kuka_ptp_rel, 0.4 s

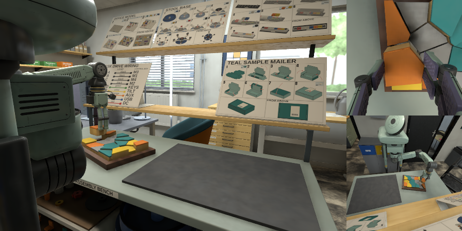R joints -85 108 77 90 71 102 7, 639 311 102, 0 0 -100, -28 -96 0, 57. Torso joints 582. Base. Camera 11 -396 310, 87 45 -18, 46 -89 1

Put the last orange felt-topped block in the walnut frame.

PTP_REL {A1 -0.73, A2 -1.01, A3 0.67, A4 1.73, A5 0.94, A6 -1.53, A7 -1.51}
GRIP(47.9)
